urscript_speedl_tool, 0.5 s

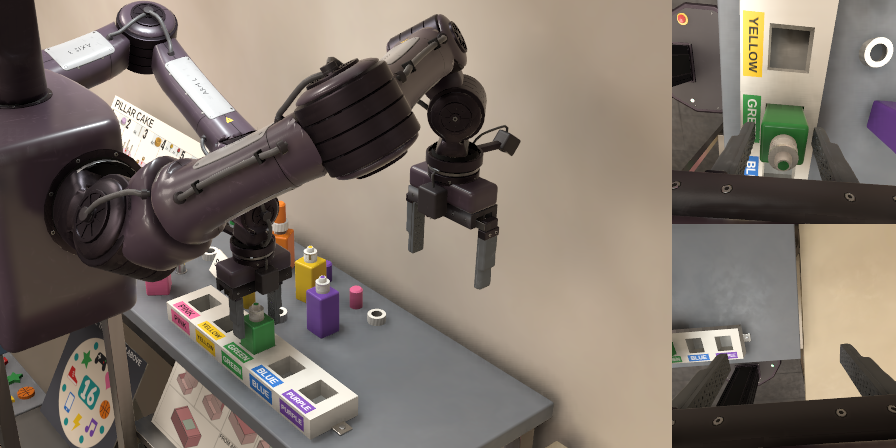R 142 612 1082, 0 100 0, 63 0 -78, 110. L -129 843 1288, 0 100 0, 78 0 62, 56. Base. Camera 920, 0 46 89, 100 0 0

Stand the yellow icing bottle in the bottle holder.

speedl(in_tool([0.000, -0.001, 0.000, 0.00, 0.00, 0.00]), a=5) # right
rq_move(0) # right
speedl(in_tool([0.068, 0.119, -0.129, -0.01, 0.00, -0.14]), a=5) # left
rq_move(106) # left
set_base([0.000, 0.000, 0.000])
